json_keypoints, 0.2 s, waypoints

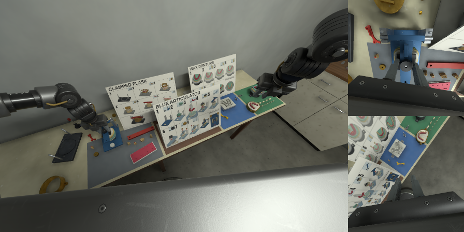R 464 -434 342, 32 -14 -94, -40 -91 0, 26. L 476 377 111, 0 0 -100, 16 -99 0, 37. Base. Camera 122 -6 727, 56 -5 -83, -9 -100 0
{"right": {"points": [425.9, -418.0, 454.4, 473.6, -413.2, 342.0, 455.0, -455.6, 341.8]}, "left": {"points": [475.5, 376.5, 231.4, 480.1, 348.7, 111.3, 470.9, 404.6, 111.4]}, "base": [0.0, 0.0, 0.000]}

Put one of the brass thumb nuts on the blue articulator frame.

{"right": {"points": [425.8, -418.1, 454.5, 473.6, -413.4, 342.1, 454.9, -455.7, 341.8]}, "left": {"points": [474.5, 376.6, 234.2, 479.7, 345.3, 114.2, 469.6, 408.2, 114.2]}, "base": [0.1, 0.0, 0.000]}
